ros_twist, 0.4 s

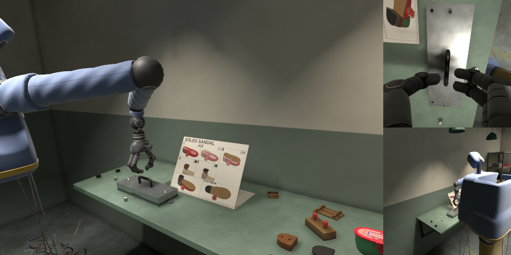R 623 -248 131, 1 1 -100, -99 -13 -1, 26, tips 0 -25 159, 15 23 160, -15 24 160. Base. Camera -33 -1476 620, 62 76 -20, 76 -64 -8

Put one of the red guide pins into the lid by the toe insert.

twist: {linear: {x: 0.000, y: 0.000, z: 0.067}, angular: {x: -0.03, y: 0.02, z: 0.00}}
gripper: {position: 0.026}
thumb: {thumb_x: 0.000, thumb_y: 0.000, thumb_z: 0.000}
index: {index_x: 0.000, index_y: 0.000, index_z: 0.000}
middle: {middle_x: 0.000, middle_y: 0.000, middle_z: 0.000}
cmd_vel: {linear: {x: 0.000, y: 0.000}, angular: {z: 0.000}}
